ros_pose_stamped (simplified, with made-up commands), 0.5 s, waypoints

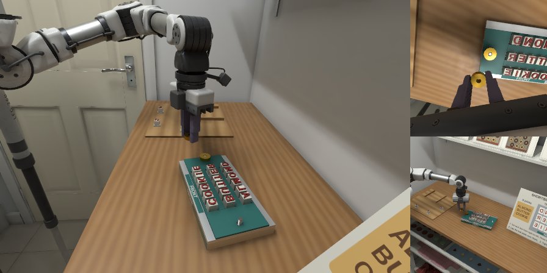R 669 -185 95, 0 0 -100, 39 -92 0, 25. Base. Camera 571 -640 329, 26 85 -45, 96 -26 5
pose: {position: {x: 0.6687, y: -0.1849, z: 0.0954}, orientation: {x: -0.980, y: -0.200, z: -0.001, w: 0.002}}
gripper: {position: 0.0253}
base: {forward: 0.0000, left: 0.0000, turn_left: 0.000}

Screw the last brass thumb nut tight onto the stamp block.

pose: {position: {x: 0.6924, y: -0.3261, z: 0.0954}, orientation: {x: -0.844, y: -0.537, z: -0.002, w: 0.002}}
gripper: {position: 0.0179}
base: {forward: -0.0004, left: 0.0004, turn_left: 0.000}
